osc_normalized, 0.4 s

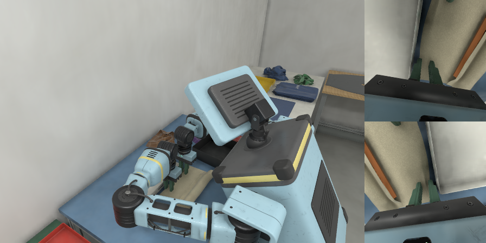R 464 -59 13, 0 1 -100, 100 -1 0, 17. L 461 71 13, 0 1 -100, -100 0 0, 19. Base. Camera -28 707 821, 47 -72 -50, -84 -54 -1

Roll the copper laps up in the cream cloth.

[-0.024, -0.001, 0.006, 0.000, 0.000, 0.000, 0.80, -0.022, 0.000, -0.007, -0.001, -0.005, 0.001, 0.77, 0.000, 0.000, 0.000]
